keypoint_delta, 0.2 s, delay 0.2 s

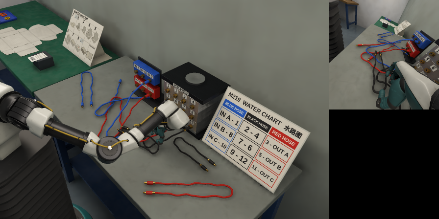R -38 1053 1062, -22 97 -9, -47 -2 88, 25, tips 16 19 106, 16 74 108, 7 44 74, -10 41 66, -22 39 60. Base. Camera 2010, 1 64 77, 100 -1 0

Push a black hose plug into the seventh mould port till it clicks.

R474491530482498517505499496t501510500i501491500m500500500l500500499
